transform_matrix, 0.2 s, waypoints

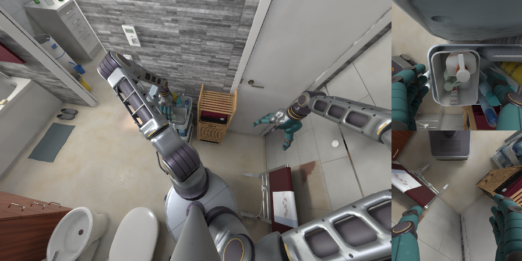R 647 85 1119, 0 0 -100, 0 100 0, 202, tips 0 -119 232, 37 116 235, 0 116 235, -37 116 235. L 226 836 855, 0 0 -100, 71 70 0, 179, tips 0 105 232, 37 -102 234, 0 -102 235, -37 -102 234. Camera 10 58 1923, 25 37 -89, 83 -56 0
right matrix: -1.000 0.000 -0.002 0.647 0.000 1.000 -0.002 0.085 0.002 -0.002 -1.000 1.119; gripper: 0.202; thumb: 0.000 -0.119 0.232; index: 0.037 0.116 0.235; middle: 0.000 0.116 0.235; ring: -0.037 0.116 0.235
left matrix: -0.704 0.710 0.002 0.226 0.710 0.704 -0.004 0.836 -0.004 -0.002 -1.000 0.855; gripper: 0.179; thumb: 0.000 0.105 0.232; index: 0.037 -0.102 0.234; middle: 0.000 -0.102 0.235; ring: -0.037 -0.102 0.234

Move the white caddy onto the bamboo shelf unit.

right matrix: -1.000 0.000 -0.002 0.647 0.000 1.000 -0.002 0.084 0.002 -0.002 -1.000 1.119
left matrix: -0.697 0.717 -0.003 0.225 0.717 0.697 -0.010 0.833 -0.005 -0.009 -1.000 0.818; gripper: 0.178; middle: 0.000 -0.102 0.234
